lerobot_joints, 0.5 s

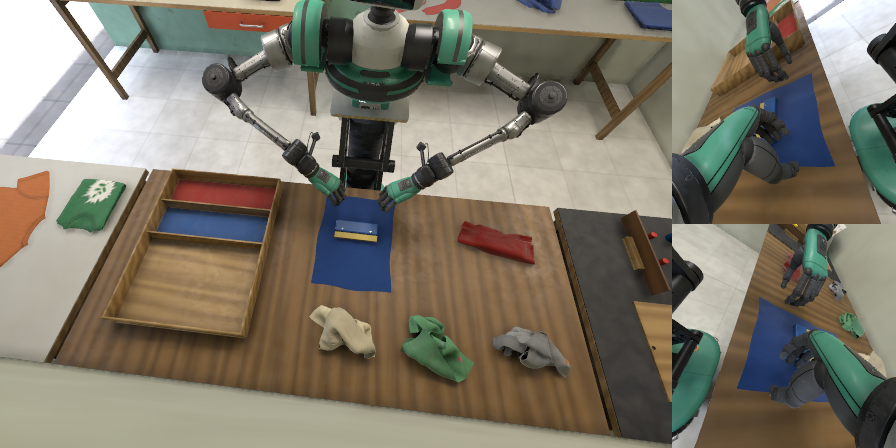R joints 47 66 -72 125 77 -44 -20, 332 -104 74, -5 4 -100, 31 95 2, 45, tips 15 17 124, 21 77 126, 4 77 126, -13 78 122, -27 79 109. L joints 71 68 -97 125 81 -36 -19, 337 111 77, -4 -3 -100, -31 95 -2, 45, tips 15 -17 124, 21 -77 125, 4 -76 125, -12 -78 121, -28 -80 109. Torso joints 313. Base. Camera 931 -22 962, -47 -5 -88, -12 99 1
{"right_j1.pos": 47.3, "right_j2.pos": 65.7, "right_j3.pos": -72.1, "right_j4.pos": 124.7, "right_j5.pos": 76.9, "right_j6.pos": -44.4, "right_j7.pos": -20.3, "right_grip.pos": 47, "right_thumb_x.pos": 15.2, "right_thumb_y.pos": 16.6, "right_thumb_z.pos": 124.3, "right_index_x.pos": 21.3, "right_index_y.pos": 76.9, "right_index_z.pos": 125.7, "right_middle_x.pos": 4.2, "right_middle_y.pos": 76.9, "right_middle_z.pos": 125.6, "right_ring_x.pos": -12.9, "right_ring_y.pos": 77.7, "right_ring_z.pos": 122.0, "right_little_x.pos": -27.2, "right_little_y.pos": 79.1, "right_little_z.pos": 109.3, "left_j1.pos": 71.2, "left_j2.pos": 67.5, "left_j3.pos": -97.3, "left_j4.pos": 124.6, "left_j5.pos": 81.4, "left_j6.pos": -36.1, "left_j7.pos": -18.9, "left_grip.pos": 47, "left_thumb_x.pos": 15.1, "left_thumb_y.pos": -16.6, "left_thumb_z.pos": 124.1, "left_index_x.pos": 21.2, "left_index_y.pos": -76.6, "left_index_z.pos": 125.4, "left_middle_x.pos": 3.8, "left_middle_y.pos": -76.5, "left_middle_z.pos": 125.0, "left_ring_x.pos": -12.2, "left_ring_y.pos": -77.9, "left_ring_z.pos": 121.2, "left_little_x.pos": -27.9, "left_little_y.pos": -79.7, "left_little_z.pos": 109.1, "t1.pos": 312.6, "forward.pos": 0.0, "left.pos": 0.0, "turn_left.pos": 0.0}

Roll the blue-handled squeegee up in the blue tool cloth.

{"right_j1.pos": 50.5, "right_j2.pos": 60.7, "right_j3.pos": -74.1, "right_j4.pos": 117.3, "right_j5.pos": 92.5, "right_j6.pos": -53.6, "right_j7.pos": -48.6, "right_grip.pos": 47, "right_thumb_x.pos": 15.3, "right_thumb_y.pos": 16.5, "right_thumb_z.pos": 124.3, "right_index_x.pos": 21.3, "right_index_y.pos": 77.0, "right_index_z.pos": 125.6, "right_middle_x.pos": 4.1, "right_middle_y.pos": 76.6, "right_middle_z.pos": 125.6, "right_ring_x.pos": -13.0, "right_ring_y.pos": 77.6, "right_ring_z.pos": 122.0, "right_little_x.pos": -27.0, "right_little_y.pos": 79.0, "right_little_z.pos": 109.3, "left_j1.pos": 70.5, "left_j2.pos": 62.2, "left_j3.pos": -95.5, "left_j4.pos": 116.9, "left_j5.pos": 100.5, "left_j6.pos": -45.3, "left_j7.pos": -51.2, "left_grip.pos": 47, "left_thumb_x.pos": 15.1, "left_thumb_y.pos": -16.4, "left_thumb_z.pos": 124.2, "left_index_x.pos": 21.2, "left_index_y.pos": -76.4, "left_index_z.pos": 125.4, "left_middle_x.pos": 3.8, "left_middle_y.pos": -76.4, "left_middle_z.pos": 125.0, "left_ring_x.pos": -12.2, "left_ring_y.pos": -77.7, "left_ring_z.pos": 121.2, "left_little_x.pos": -27.8, "left_little_y.pos": -79.5, "left_little_z.pos": 109.1, "t1.pos": 313.3, "forward.pos": 0.0, "left.pos": -0.1, "turn_left.pos": 0.0}
